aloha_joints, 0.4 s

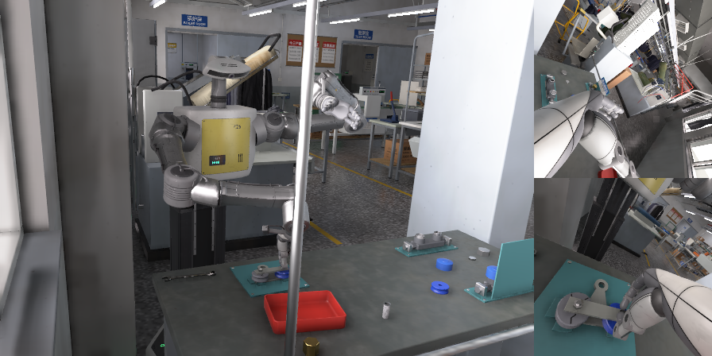R joints 69 32 -69 84 113 -84 -88, 570 -42 51, -1 0 -100, -85 53 0, 0, tips 18 39 123, 20 62 124, 7 49 68, -12 46 61. L joints 48 86 2 139 -113 79 -23, 503 232 523, 70 -70 -15, -64 -70 31, 104, tips 9 10 133, 25 -112 135, 7 -113 135, -11 -113 131. Torso joints 774. Camera 1575 -855 678, -78 57 -25, 58 81 4
[0.836, 1.507, 0.035, 2.426, -1.970, 1.375, -0.403, 1.00, 0.009, 0.010, 0.133, 0.025, -0.112, 0.135, 0.007, -0.113, 0.135, -0.011, -0.113, 0.131, 1.200, 0.564, -1.210, 1.463, 1.964, -1.464, -1.536, 0.00, 0.018, 0.039, 0.123, 0.020, 0.062, 0.124, 0.007, 0.049, 0.068, -0.012, 0.046, 0.061, 0.774]

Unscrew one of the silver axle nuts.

[0.838, 1.506, 0.034, 2.426, -1.970, 1.375, -0.403, 1.00, 0.009, 0.010, 0.133, 0.025, -0.112, 0.135, 0.007, -0.113, 0.135, -0.011, -0.113, 0.131, 1.194, 0.599, -1.218, 1.503, 1.966, -1.385, -1.438, 0.01, 0.018, 0.038, 0.123, 0.020, 0.063, 0.124, 0.007, 0.048, 0.068, -0.012, 0.046, 0.061, 0.774]
